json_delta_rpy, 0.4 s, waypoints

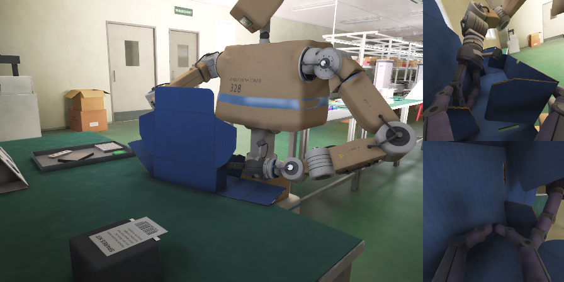R 360 68 822, 7 67 -74, -5 74 67, 3, tips 0 -10 145, 0 10 147. L 282 72 860, 25 -96 -9, -95 -22 -24, 126, tips 0 100 127, 0 -81 143. Base. Camera 950 749 1159, -65 -73 -23, -75 66 1

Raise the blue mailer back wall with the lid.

{"right": {"position": {"x": -12.2, "y": -55.7, "z": 32.7}, "rotation": {"roll": -3.1, "pitch": -1.3, "yaw": 10.8}, "grip": 0.14, "thumb": {"thumb_x": 0.0, "thumb_y": -12.9, "thumb_z": 4.2}, "index": {"index_x": 0.0, "index_y": 0.2, "index_z": 0.5}}, "left": {"position": {"x": 2.4, "y": 5.8, "z": -3.1}, "rotation": {"roll": -1.2, "pitch": 3.1, "yaw": -0.3}, "thumb": {"thumb_x": 0.0, "thumb_y": -14.8, "thumb_z": 10.7}, "index": {"index_x": 0.0, "index_y": 14.1, "index_z": 5.1}}, "base": {"forward": 0.4, "left": -0.9, "turn_left": 0.0}}
